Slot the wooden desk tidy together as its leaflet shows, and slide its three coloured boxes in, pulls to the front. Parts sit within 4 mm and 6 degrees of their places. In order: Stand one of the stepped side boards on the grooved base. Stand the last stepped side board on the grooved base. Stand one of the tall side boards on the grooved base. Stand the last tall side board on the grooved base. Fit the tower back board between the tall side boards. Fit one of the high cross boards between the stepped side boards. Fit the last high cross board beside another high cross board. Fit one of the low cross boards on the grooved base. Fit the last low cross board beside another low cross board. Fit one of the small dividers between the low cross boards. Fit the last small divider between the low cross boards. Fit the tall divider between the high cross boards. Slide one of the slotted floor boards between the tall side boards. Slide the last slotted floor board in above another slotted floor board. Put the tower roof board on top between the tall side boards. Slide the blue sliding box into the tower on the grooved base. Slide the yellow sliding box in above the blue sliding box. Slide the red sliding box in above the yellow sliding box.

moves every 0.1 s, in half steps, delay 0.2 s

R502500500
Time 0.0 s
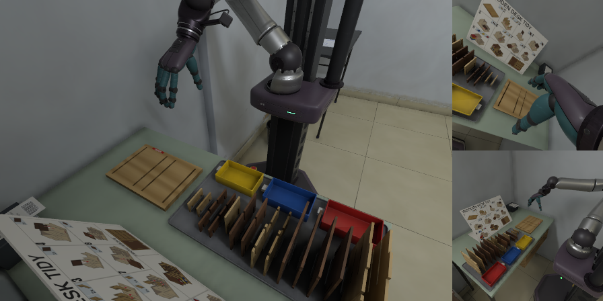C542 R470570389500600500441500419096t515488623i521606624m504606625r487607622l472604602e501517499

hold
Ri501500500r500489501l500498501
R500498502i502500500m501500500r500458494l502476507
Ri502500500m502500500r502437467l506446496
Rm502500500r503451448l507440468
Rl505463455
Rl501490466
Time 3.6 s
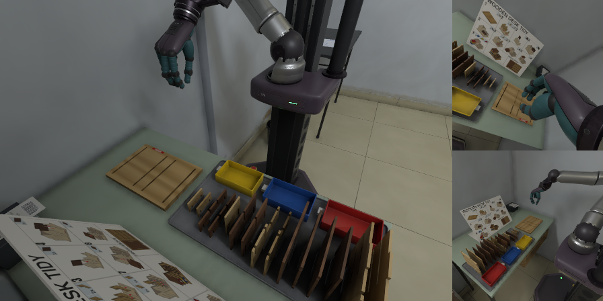C542 R470559389500600500441500419014t515533624i524562625m506561626r490540566l479539560e501505499

R502498502
hold
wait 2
B500504496
B499515487
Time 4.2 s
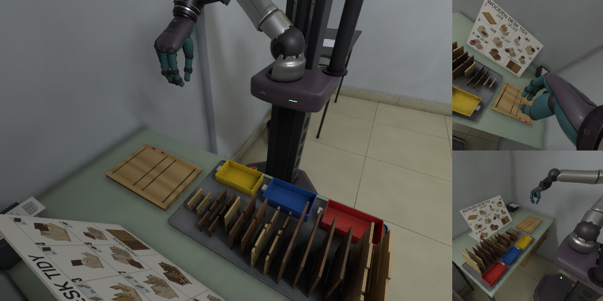C542 R470558389500600500441500419014t515533624i524562625m506561626r490540566l479539560e501505499

B498530474
B497544463
B496554455
B497559450
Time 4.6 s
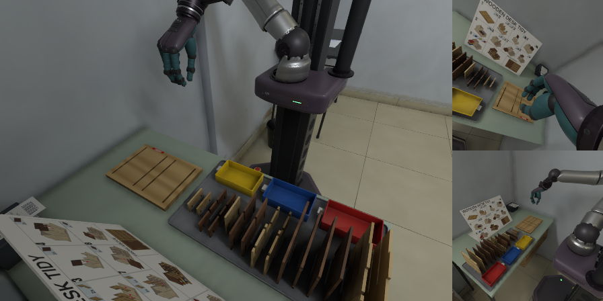C542 R474558389500600500435500424014t515533624i524562625m506561626r490540566l479539560e513505497

B497559449
B497555452
B497547459
B498536469
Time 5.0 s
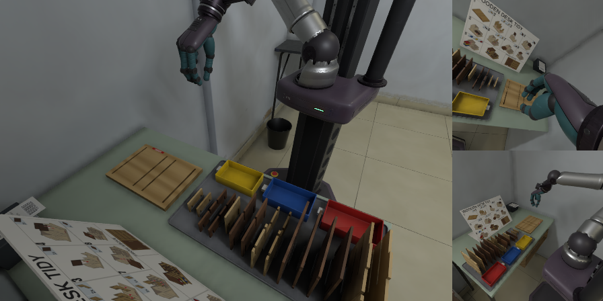C542 R483558388500600500426500433014t515533624i524562625m506561626r490540566l479539560e533505492

B499522481
hold
hold
hold
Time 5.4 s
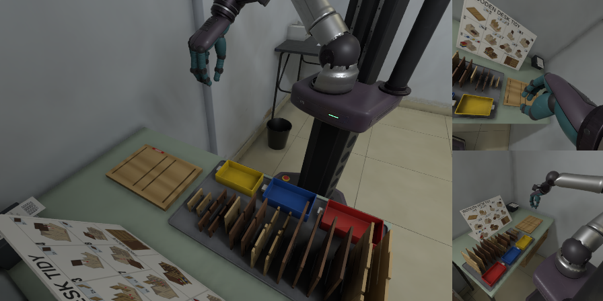C542 R489558387500600500421500439014t515533624i524562625m506561626r490540566l479539560e549505485

hold
hold
hold
hold
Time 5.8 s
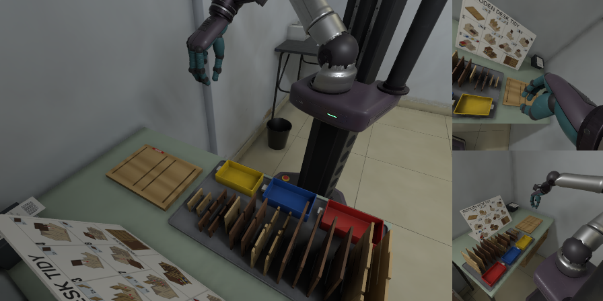C542 R488558388500600500421500439014t515533624i524562625m506561626r490540566l479539560e549505485

R509512484500508500500
R515524462500518500500
R526544436500530500500
R534556416500538500500e505412383
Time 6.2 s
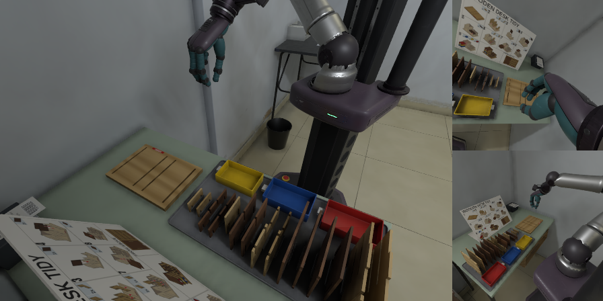C542 R489560386500600500419500442014t515533624i524562625m506561626r490540566l479539560e549502483

R538564405500544500500e502408355
R539566400500546500500e497420340
R540564402498546502500e485442340
R538562405498546502500e461474353
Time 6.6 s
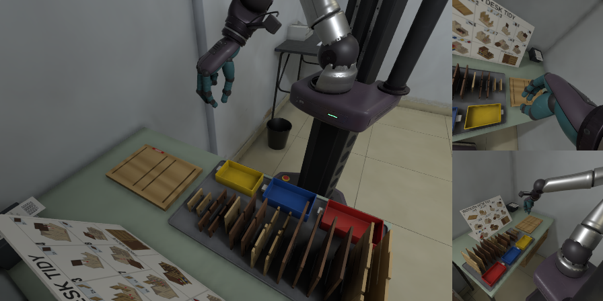C542 R494569373501600501409501459014t515533624i524562625m506561626r490540566l479539560e549492468

R538560405498546502500e440502361
R538562405498546502500e426524362
R540564402500546502500e421538359
R542566402500548502500e424552352
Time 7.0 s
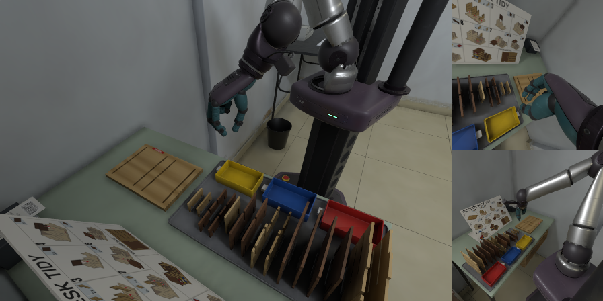C542 R500581355501600500401501487014t515533624i524562625m506561626r490540566l479539560e540486438

R541568400500548500500
R541568400500548500500
R541568400500546500500
R542568402500546502500e475584350
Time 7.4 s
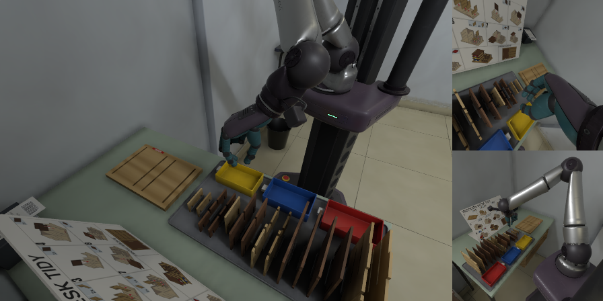C542 R506592339501600500401501515014t515533624i524562625m506561626r490540566l479539560e529495414

R542570402500546502500e486590356
R542570404500546500500e497596362
R537564417500540500500e507586382
R528554435500532500500e511572410
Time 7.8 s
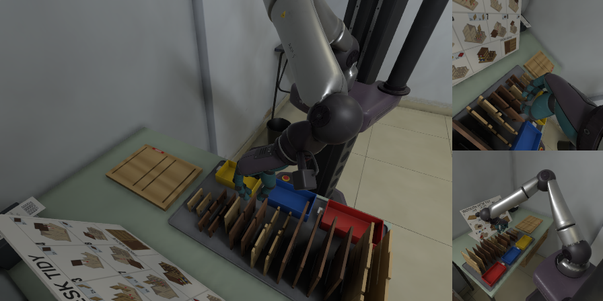C542 R513603322501600500408501540014t515533624i524562625m506561626r490540566l479539560e526509390

R517536462500520500500
R509518482
hold
hold
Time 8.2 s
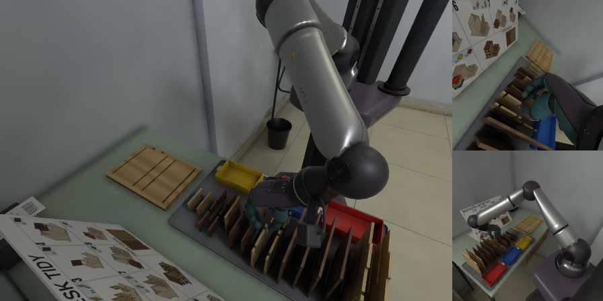C542 R516611313501600500415500553014t515533624i524562625m506561626r490540566l479539560e527519378

R500498502498500500500
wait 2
R498510502
R498520502500500502500
R498528502
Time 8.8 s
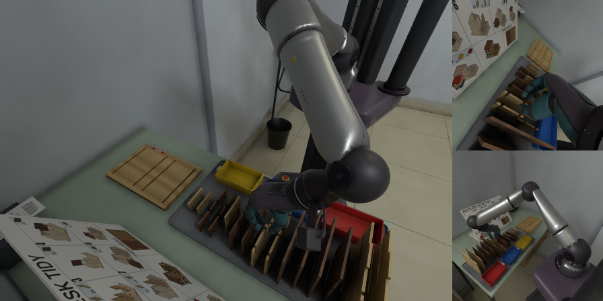C542 R516611313500600500415501553014t515533624i524562625m506561626r490540566l479539560e527519378

R498528502
R498524502
R498520502
R500512502
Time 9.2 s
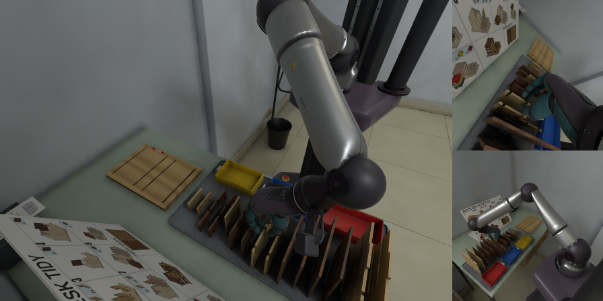C542 R516615313500600500415500553014t515533624i524562625m506561626r490540566l479539560e527521376

hold
hold
hold
hold
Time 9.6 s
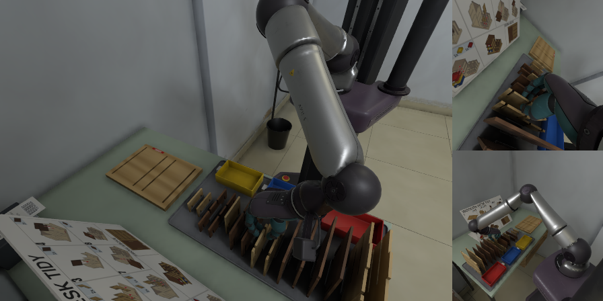C542 R516618313500600500415500553014t515533624i524562625m506561626r490540566l479539560e527522376

hold
R499498504
R499498506
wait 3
Rt500506500i498497500m499497500
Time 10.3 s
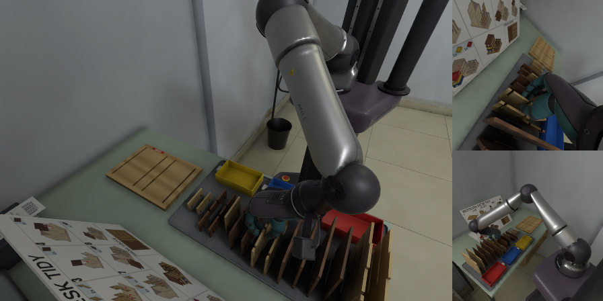C542 R516618313500600500415500553014t515533624i524562625m506561626r490540566l479539560e527522376

Rt500507499m499495498
Rt501508499i498497500m499494498
Rt501506499i499495499m499494498
Rt501507499i499495499m499495498
Rt501510497i500495498m500494497
